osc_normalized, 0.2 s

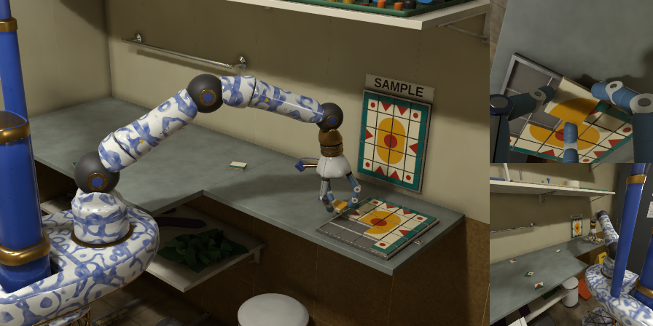R 588 -345 56, 10 -10 -99, 99 9 10, 50, tips 0 -30 146, 31 17 146, -31 17 146. Base. Camera -657 -1318 838, 63 67 -39, 74 -68 1

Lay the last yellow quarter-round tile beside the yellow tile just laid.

[0.000, 0.002, 0.001, 0.000, 0.000, 0.000, 0.49, 0.000, 0.000, 0.000, 0.000, 0.000, 0.000, 0.000, 0.000, 0.000, 0.007, -0.094, 0.000]
